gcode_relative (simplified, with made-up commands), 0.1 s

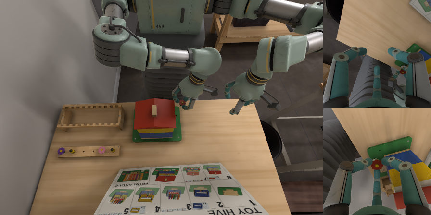R 398 72 111, 8 -23 -97, 76 -62 21, 25, tips 0 -21 146, 18 10 146, -17 10 146. L 437 262 189, 0 1 -100, 92 -40 0, 57, tips 0 37 147, 31 -18 146, -32 -18 147. Base. Camera 734 23 705, -46 -6 -89, -7 100 -3

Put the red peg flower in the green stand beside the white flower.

T1 G91 G1 X3.3 Y-3.3 Z-11.9 A0.0 B0.0 C0.0 S10.2
T2 G91 G1 X0.0 Y0.0 Z0.0 A0.0 B0.0 C0.0 S57.1
